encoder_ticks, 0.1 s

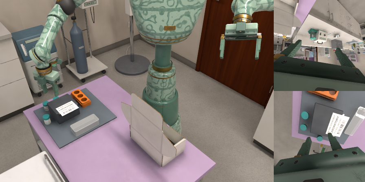R joints 21 60 -34 57 93 -79 33, 349 -599 163, 0 0 -100, 44 90 0, 54. L joints 58 51 -65 116 54 -71 54, 535 184 436, 75 -24 -62, 45 87 21, 110. Torso joints 662. Base. Camera 1311 -248 911, -78 5 -62, 7 100 -1
2284,2733,1657,2696,3107,1152,2427,54,2706,2630,1305,3372,2661,1245,2664,110,662,0,0,2048

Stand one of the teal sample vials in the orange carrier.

2393,2669,1652,2546,3076,1121,2478,54,2705,2630,1305,3373,2660,1246,2663,110,662,0,0,2048
